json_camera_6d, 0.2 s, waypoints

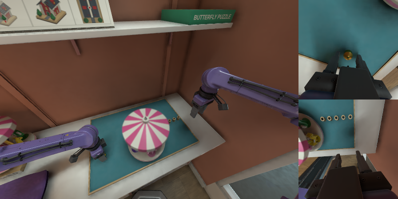R 253 70 528, 0 74 67, 87 -33 36, 48. L -268 310 564, 0 74 67, 60 54 -60, 53. Base. Camera 1426, 0 -74 -67
{"right": {"position": [0.253, 0.070, 0.528], "rotation": [-0.486, -0.590, 0.644, 0.874, -0.326, 0.361], "gripper": 0.048}, "left": {"position": [-0.268, 0.310, 0.564], "rotation": [0.801, -0.402, 0.443, 0.598, 0.536, -0.595], "gripper": 0.053}, "base": [0.000, 0.000, 0.000]}

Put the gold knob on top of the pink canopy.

{"right": {"position": [0.253, 0.070, 0.528], "rotation": [-0.486, -0.590, 0.644, 0.874, -0.326, 0.361], "gripper": 0.048}, "left": {"position": [-0.267, 0.317, 0.571], "rotation": [0.801, -0.404, 0.441, 0.598, 0.537, -0.595], "gripper": 0.053}, "base": [0.000, 0.000, 0.000]}
